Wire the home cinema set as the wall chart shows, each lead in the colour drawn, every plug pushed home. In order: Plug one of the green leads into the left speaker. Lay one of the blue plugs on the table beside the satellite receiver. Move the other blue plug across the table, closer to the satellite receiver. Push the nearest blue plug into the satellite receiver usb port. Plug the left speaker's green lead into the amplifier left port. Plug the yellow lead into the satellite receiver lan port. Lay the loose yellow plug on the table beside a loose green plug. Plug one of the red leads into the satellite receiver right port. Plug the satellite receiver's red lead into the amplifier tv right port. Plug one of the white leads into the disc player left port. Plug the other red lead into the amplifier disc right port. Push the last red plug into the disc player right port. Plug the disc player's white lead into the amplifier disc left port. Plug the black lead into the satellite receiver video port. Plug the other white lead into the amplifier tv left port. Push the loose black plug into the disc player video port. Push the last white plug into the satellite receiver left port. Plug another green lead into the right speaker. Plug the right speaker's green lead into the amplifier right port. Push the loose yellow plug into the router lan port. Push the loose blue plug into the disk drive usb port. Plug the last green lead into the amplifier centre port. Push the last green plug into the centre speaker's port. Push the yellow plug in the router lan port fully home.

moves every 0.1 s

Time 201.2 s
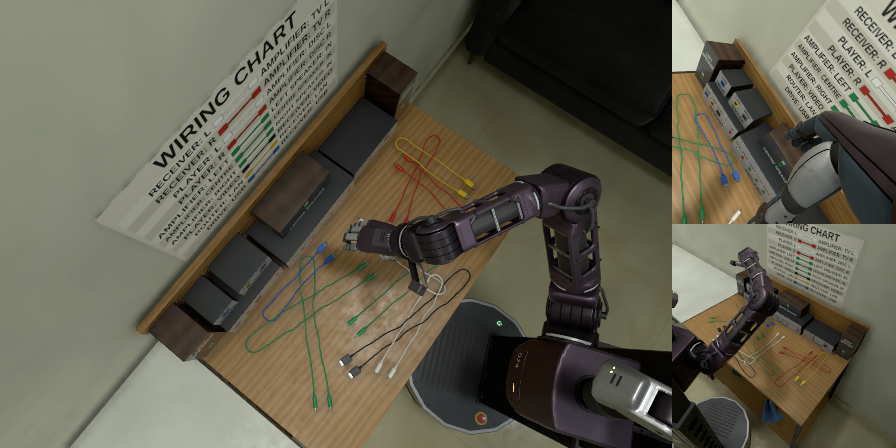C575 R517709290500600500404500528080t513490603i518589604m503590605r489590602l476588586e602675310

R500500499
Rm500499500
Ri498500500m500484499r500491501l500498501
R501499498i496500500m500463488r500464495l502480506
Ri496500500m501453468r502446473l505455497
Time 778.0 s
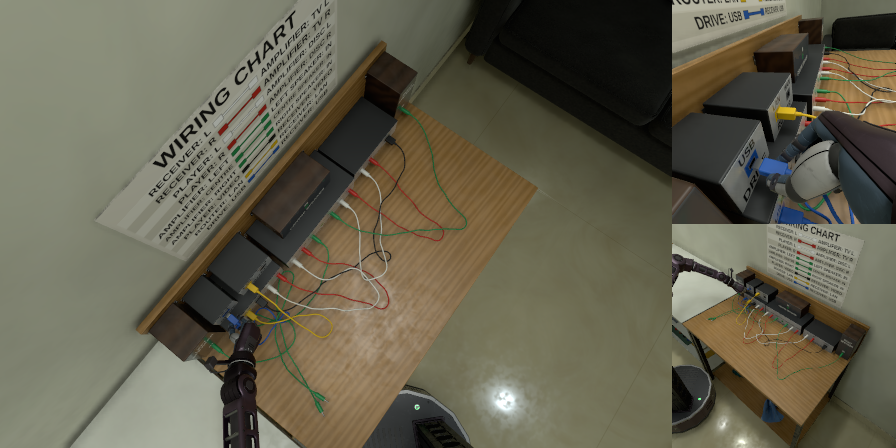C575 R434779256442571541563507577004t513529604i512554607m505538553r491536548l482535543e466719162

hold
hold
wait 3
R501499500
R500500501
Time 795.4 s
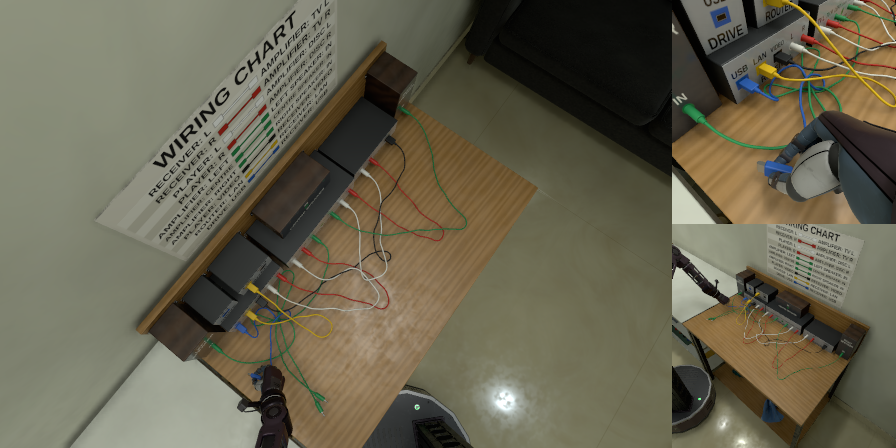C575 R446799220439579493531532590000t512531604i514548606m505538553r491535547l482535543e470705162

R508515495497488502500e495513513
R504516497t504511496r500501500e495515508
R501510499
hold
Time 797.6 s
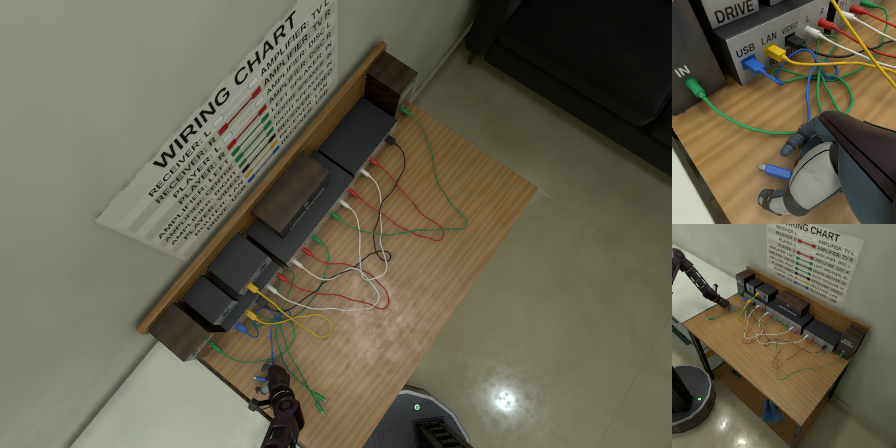C575 R448804219440578485519533592026t513513605i513567604m505537562r492534555l482533550e468710164

R501490501504500495500
R500488499508499492500i498506500
R500488497512499490500i502491501e503497476
R500489496513499489500i503487501e503500475
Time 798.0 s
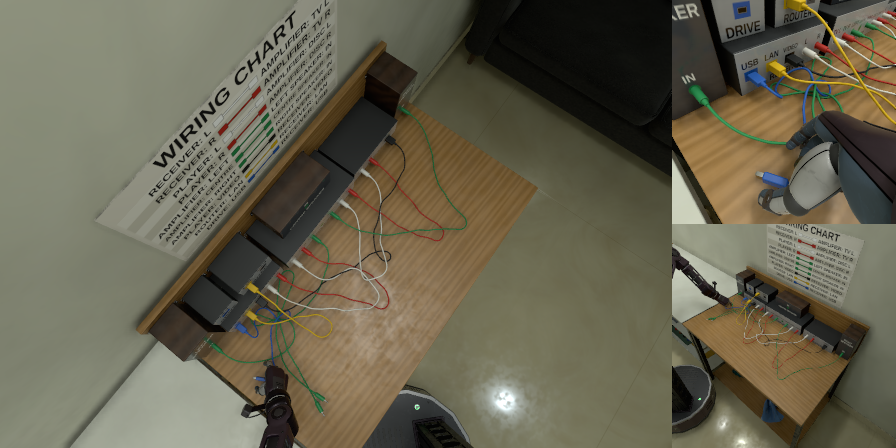C575 R448800219448585493521520596031t513513605i510578605m505537562r492534555l482533550e470707157

R500490496512499489500i503489500e504502474
R500490496512498489500i501494500e504506473
R500492496509499491500e504504478
R501495498505500496500e502503490
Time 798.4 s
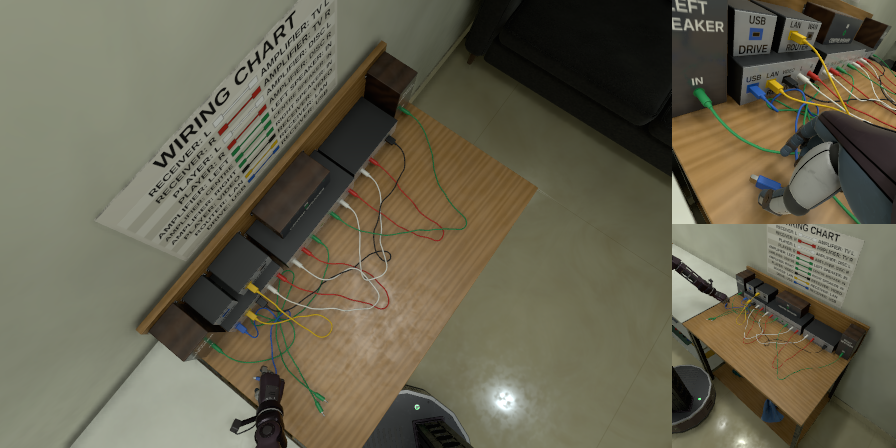C575 R448796218462592507521501598026t513513605i513566605m505537562r492534555l482533550e471708146

Re500502499
hold
hold
hold
Rm500499501
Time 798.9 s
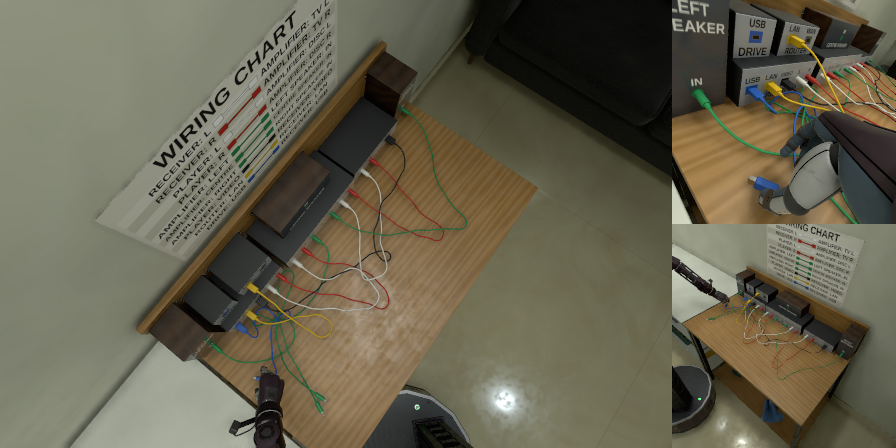C575 R449796218463593508521500598025t513513605i513566606m505536563r492534555l482533550e471709146

Rm500500502
Rm500500502
Rm500500502
hold
Rm500500502
Rm500500502
hold
Rm500499501
Rm500499501
hold
Rm499499501
R500500499500500499500m499498505
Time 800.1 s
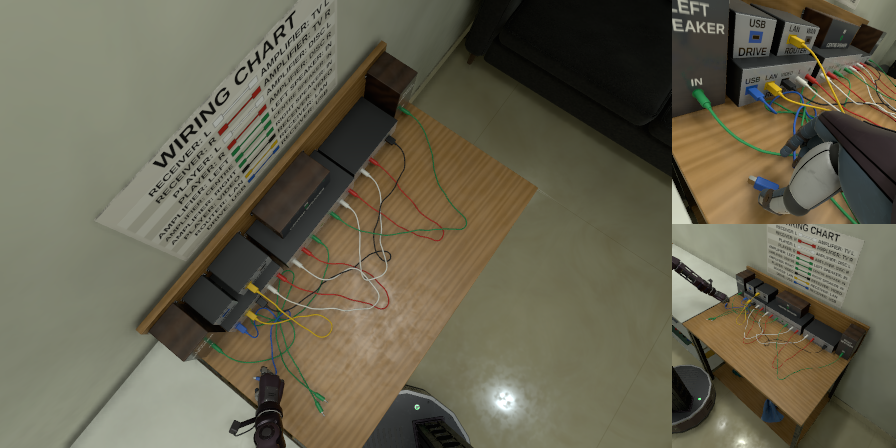C575 R449796218463593508521500598024t513513605i513566606m505535568r492534555l482533550e471709146

R499502498500498498500
R498504498499496496500m500499505
R498505498499496496500m500499505
R498504498499496496500m500499505
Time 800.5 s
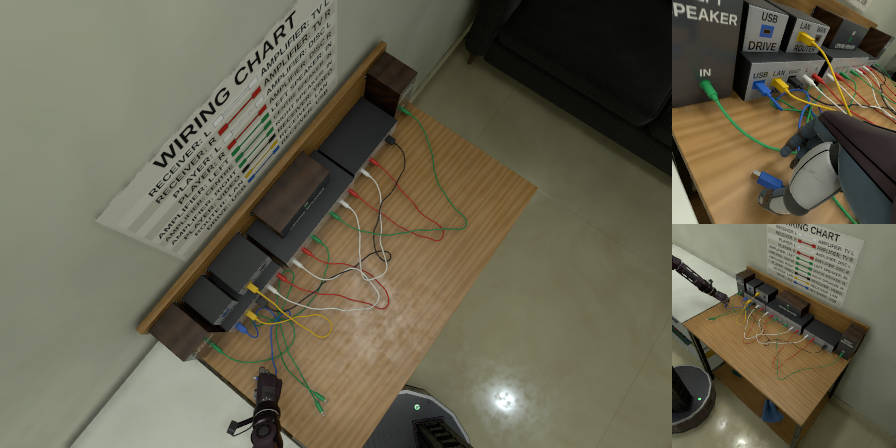C575 R448798218468595505516500599023t513513605i513566606m505533575r492534555l482533550e471709147

R499502498m500499505
R500500499m500500505
Rm500500506
Rm500501506
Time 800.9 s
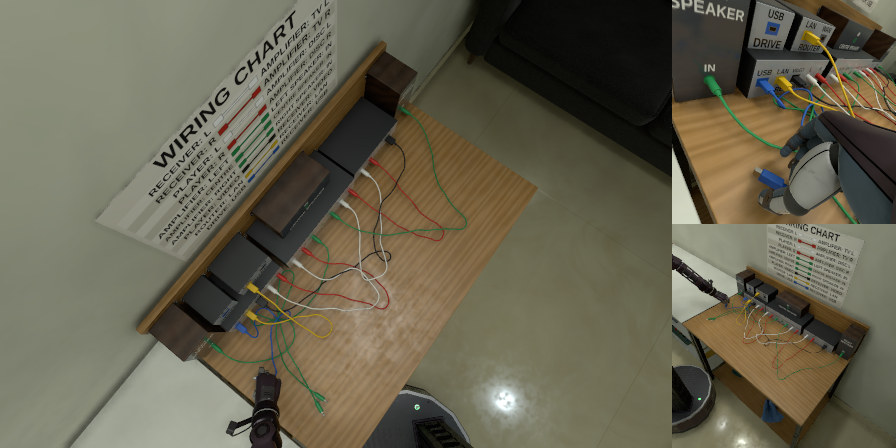C575 R447799217469595505515500599023t513513605i513566606m505532582r492534555l482533550e471709148

Rm500500505
Rm500503507
Rm500503506
Rm499503506
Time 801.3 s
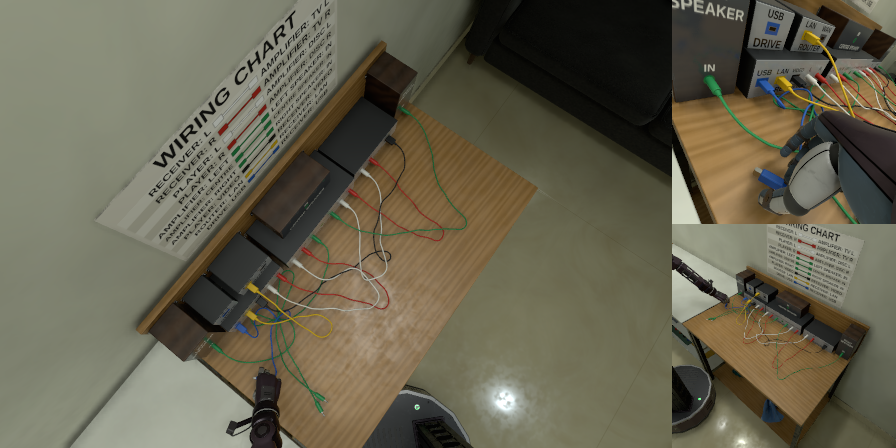C575 R447799217469595505515500599024t513513605i513566606m505535590r492534555l482533550e471709148

Rm499502506
Rm500502505
Rm500503506
Rm500504505
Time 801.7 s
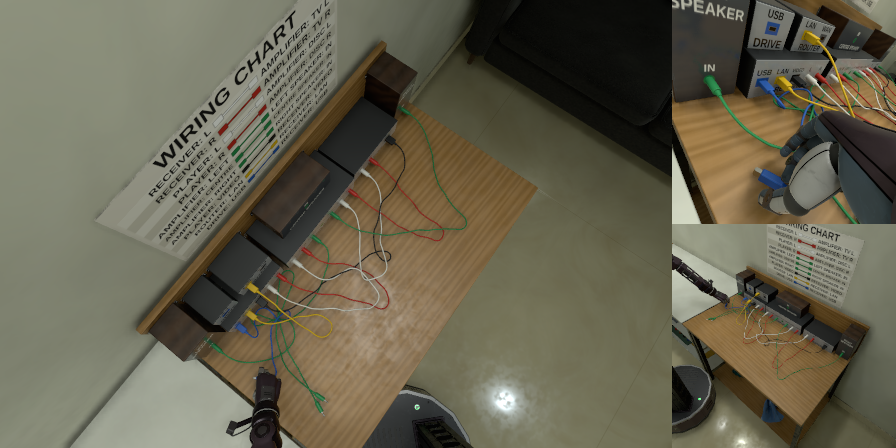C575 R447799217469595505515500599026t513513605i513566606m504538598r492534555l482533550e471709148

Rm500503505
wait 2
Rt501504500i505496500m500496495
hold
Rt500504500
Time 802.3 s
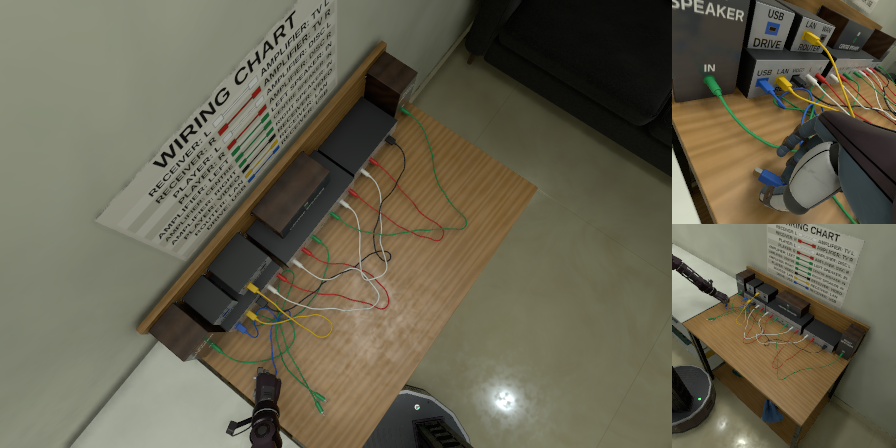C575 R447799217469595505515500599020t513516605i517563606m504536596r492534555l482533550e471709148

Rt500502500
hold
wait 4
R500506497500500498500
R499512495500500496500
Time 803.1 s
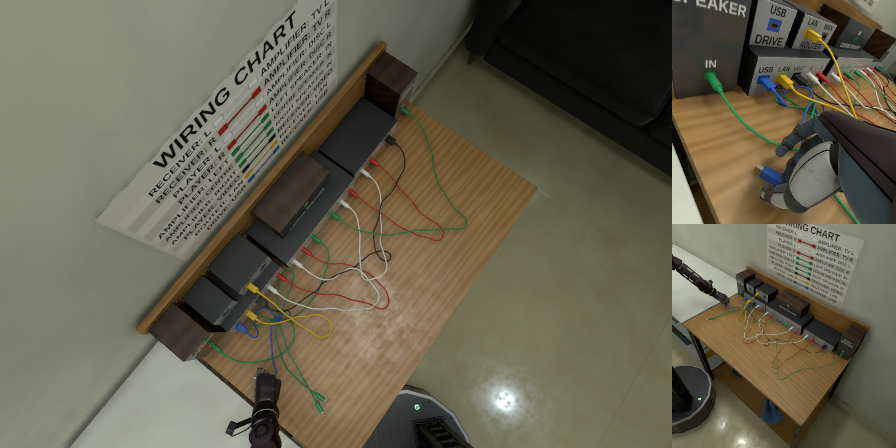C575 R447801217471596504515500599019t513517605i518562606m504536596r492534555l482533550e471710148

R499513496
R500511499
R501505502
R502500505
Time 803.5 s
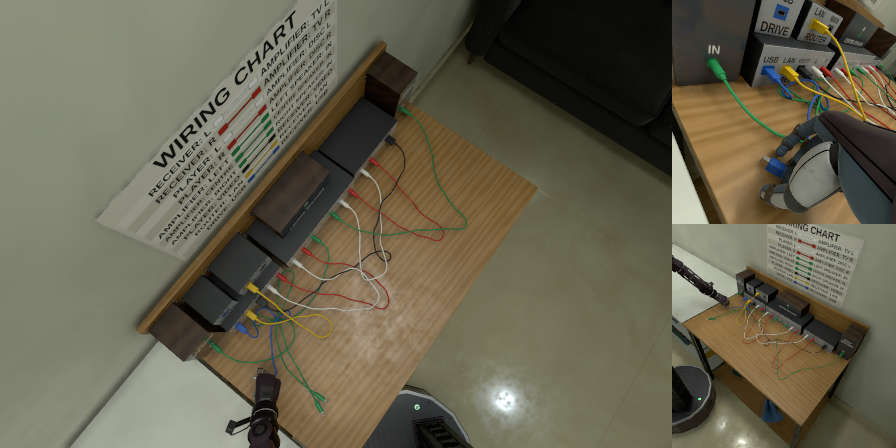C575 R447804217473596504515500599018t513517605i518562606m504535595r492534555l482533550e469713148

R502499506e498498512
R502499507e499495510
R502500506
R501500505
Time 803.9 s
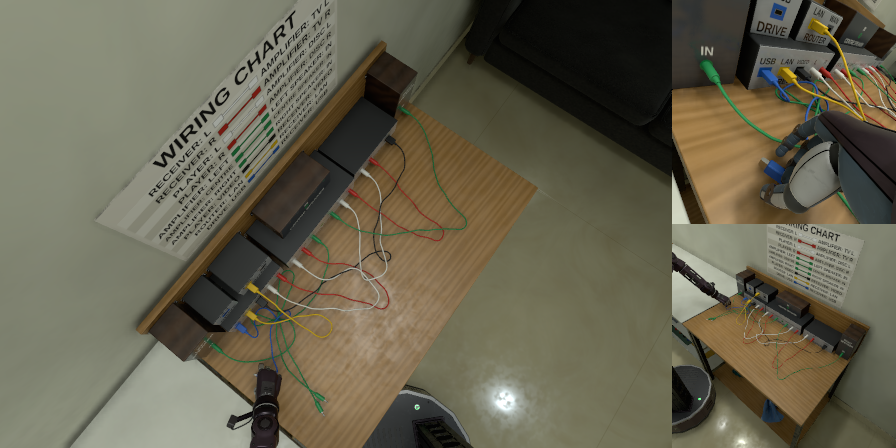C575 R447804220473596504515500599018t513518605i518562606m504534594r492534555l482533550e469712152

R501501504
R501502504
R501502503
R501503502
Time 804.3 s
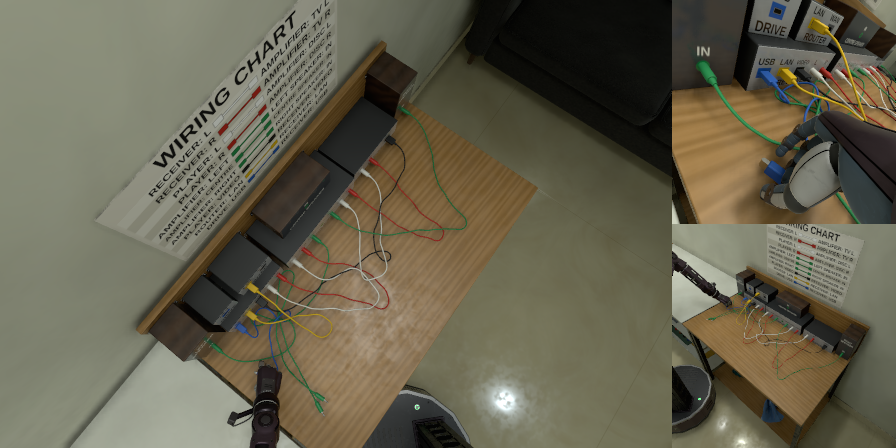C575 R448805221473596504515500599017t513518605i518562606m505532592r492534555l482533550e469713154

R502503502
R502503502
hold
hold
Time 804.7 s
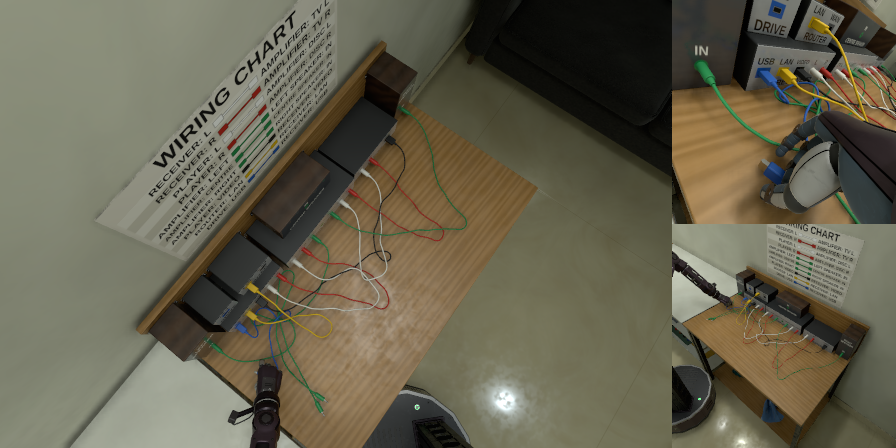C575 R448805222473596504515500599016t513518605i518562606m505530590r492534555l482533550e468713154

Rm500503503
hold
Rm499503503
R501500499
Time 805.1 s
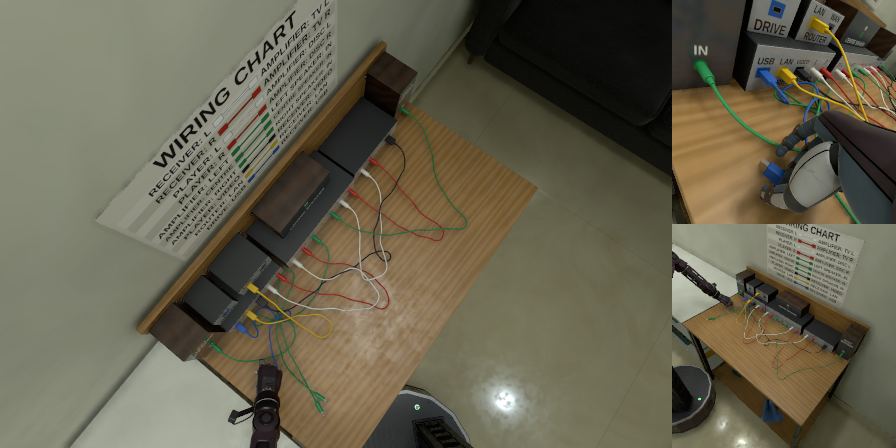C575 R448805222473596504515500599016t513518605i518562606m505530590r492534555l482533550e468713154

R501497499
R501494499m500502502
R501493499e502490504
Re501493505
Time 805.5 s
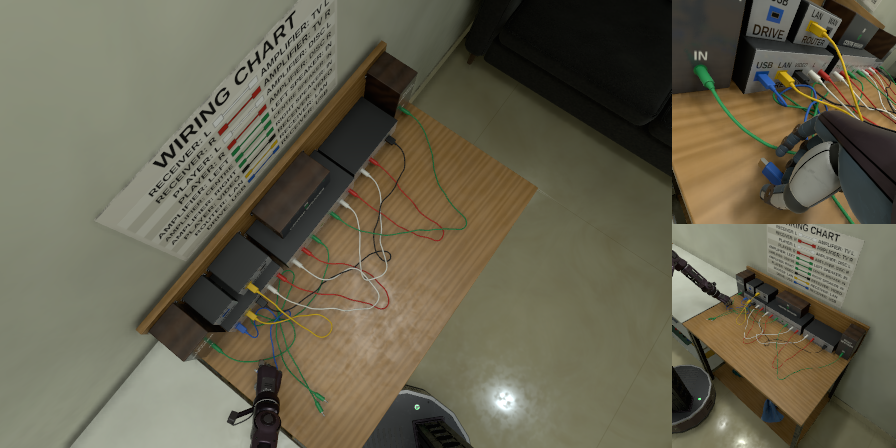C575 R448803222473596505515500599017t513518605i518562606m505532592r492534555l482533550e469711155

hold
hold
hold
Rm500503503
hold
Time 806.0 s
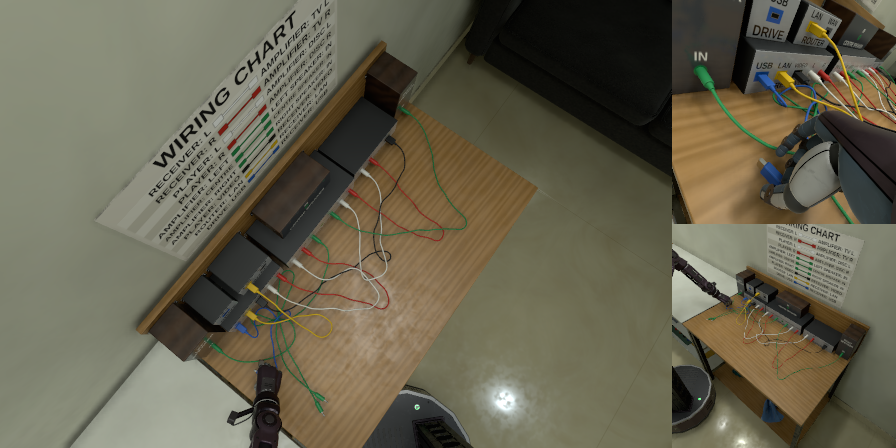C575 R448803222473596504515500599017t513518605i518562606m504534594r492534555l482533550e469710155

Rm500503503
Rm501503502
R501499500m500502502
Rm500502502
hold
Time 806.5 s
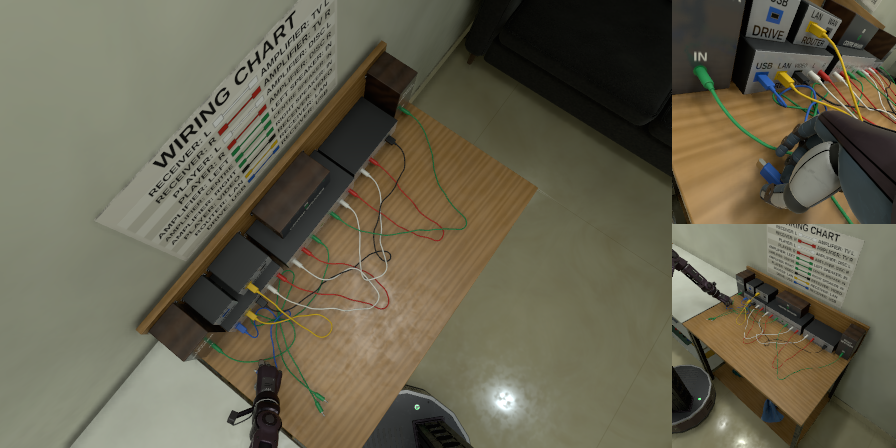C575 R448803222473596504515500599019t513518605i518562606m504537597r492534555l482533550e469710155

hold
hold
R501499499500505500500
R500499499500511500500
R500499499500514500500
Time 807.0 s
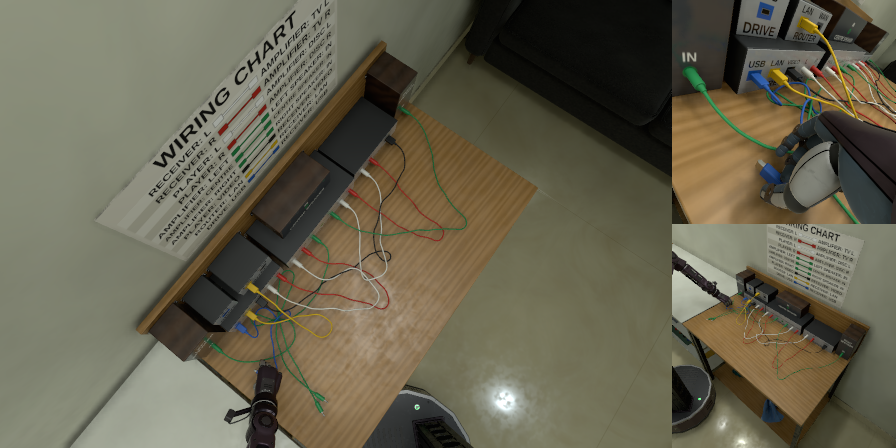C575 R448803222473596507525500597019t513518605i518562606m504537597r492534555l482533550e469712153

R500499499500515500500e500506492
R501499499500514500500
R501499500500513500500
R500499499500508500500
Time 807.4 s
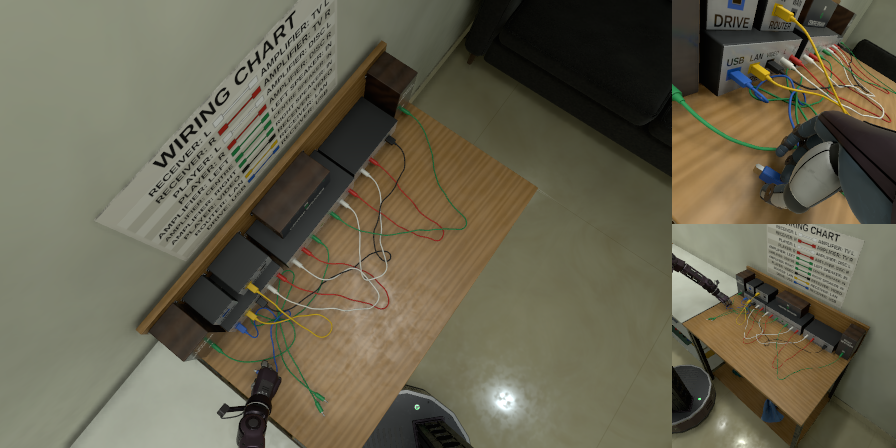C575 R448803222475596512544500590019t513518605i518562606m504537597r492534555l482533550e469715151

R500500499
R501502499e499501503
R501502499e499500504
R501502500e499500505
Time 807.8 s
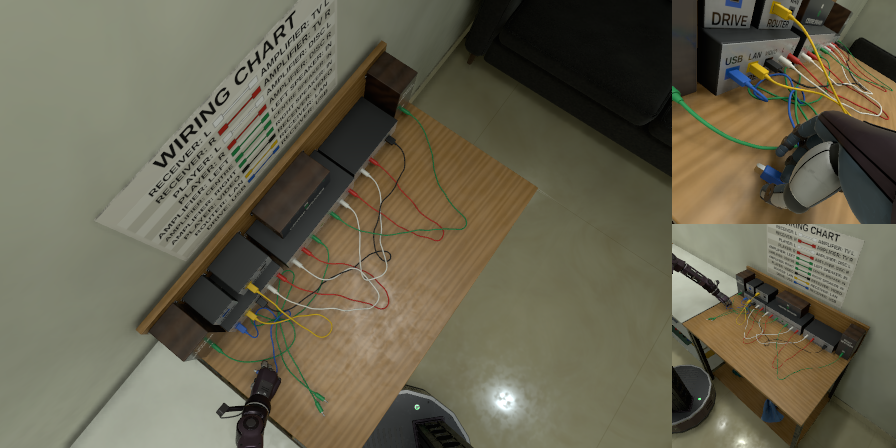C575 R448803222476596512545500589019t513518605i518562606m504537597r492534555l482533550e468715151

R502501502m500501501e499500505
R503501503e499500505
R503501503e499500506
R503501503m500503503e499500506
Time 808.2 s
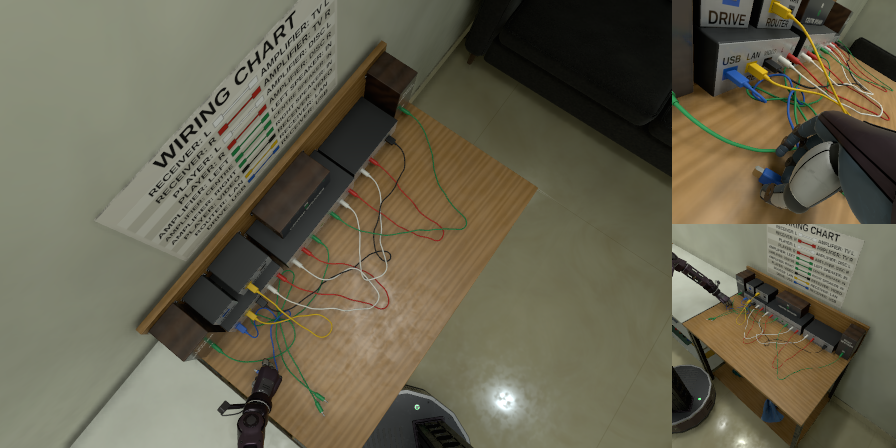C575 R448804224476596512545500589018t513518605i518562606m504535595r492534555l482533550e468714153

R503501503m500503503e499500505
R502501502
hold
hold
Rt499493500i500497500m500503503
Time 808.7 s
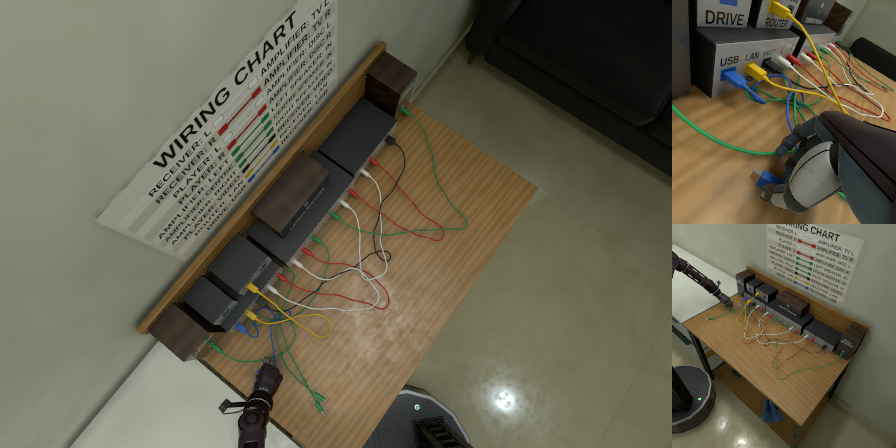C575 R449804224476596512545500589018t513518605i518562606m504535595r492534555l482533550e468714155

Rt499492500i500498500
Rt499493500i500498500
Rt499496500i500498500
Rt499497500
